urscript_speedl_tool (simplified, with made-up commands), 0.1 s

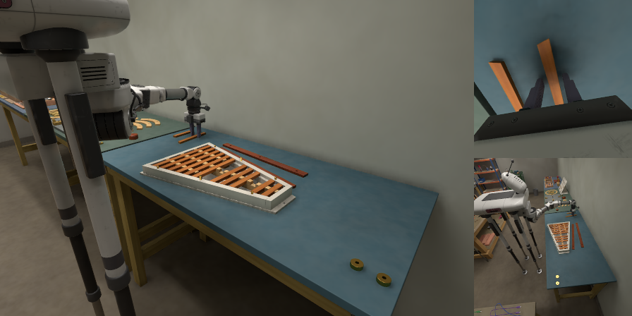R -227 452 1402, 0 100 0, 81 0 -58, 37. Base. Camera 468, 0 39 92, 100 1 0

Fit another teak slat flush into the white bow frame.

speedl(in_tool([0.000, 0.000, 0.000, 0.00, 0.00, 0.00]), a=5)
rq_move(255)
set_base([0.000, 0.000, 0.00])
